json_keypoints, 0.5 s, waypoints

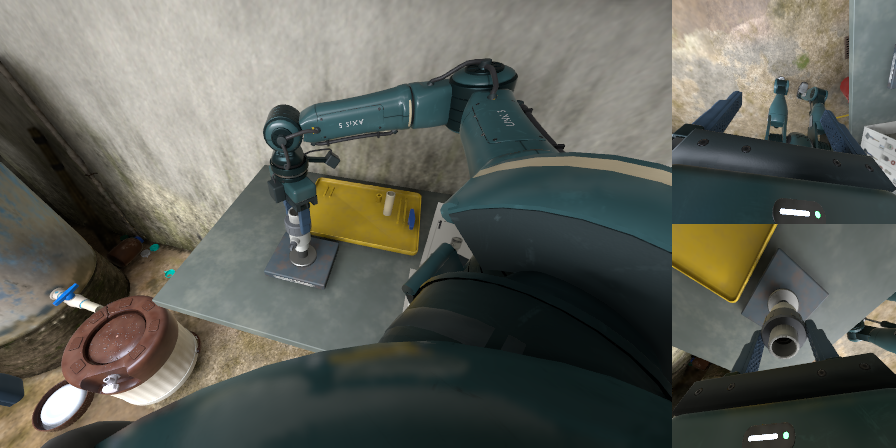R 433 -282 938, -1 1 -100, -98 18 1, 57. L 313 162 1097, 0 0 -100, 0 -100 0, 110. Base. Head -45 46. Camera 86 -57 1342, 49 -49 -72, -71 -71 0
{"right": {"points": [434.4, -283.7, 1057.6, 471.3, -289.3, 937.1, 395.3, -275.3, 938.0]}, "left": {"points": [312.8, 162.6, 1216.7, 312.8, 97.4, 1096.8, 312.8, 227.4, 1096.6]}, "base": [0.0, 0.0, 0.000], "head": [-0.784, 0.804]}

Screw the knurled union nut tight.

{"right": {"points": [432.7, -282.2, 1057.6, 444.0, -313.7, 937.5, 423.6, -249.4, 937.7]}, "left": {"points": [312.8, 162.7, 1216.3, 312.8, 97.5, 1096.4, 312.8, 227.5, 1096.3]}}
